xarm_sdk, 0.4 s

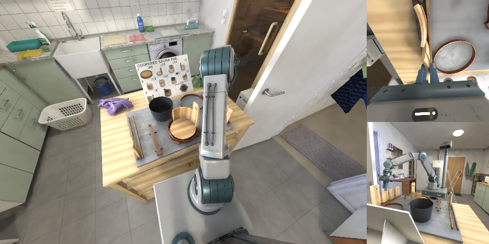R 611 -302 1018, 25 2 -97, -10 99 0, 9. Base. Head -18 51. Camera -4 126 1549, 60 -20 -78, -31 -95 0
arm.set_servo_cartesian([610.8, -302.2, 1018.0, -179.9, 14.6, -174.0])
arm.set_gripper_position(66)
base.move(0.0, 0.0, 0.0)
head.move(-18.1, 50.9)

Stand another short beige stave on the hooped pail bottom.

arm.set_servo_cartesian([610.9, -302.4, 1023.8, -179.9, 14.6, -174.0])
arm.set_gripper_position(4)
base.move(0.1, 0.0, 0.0)
